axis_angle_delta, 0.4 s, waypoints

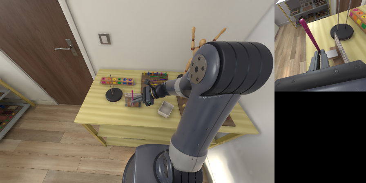R 385 199 137, -1 82 -58, 100 2 0, 6. Base. Head 4 50. Camera 18 159 662, 64 4 -77, 7 -100 0

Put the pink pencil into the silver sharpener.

position: 0.0 0.0 0.0; rotation: -0.99 -0.07 -0.10 0.4; gripper: 2.1
base: 0.0 0.0 0.0
head: 0.0 -0.1
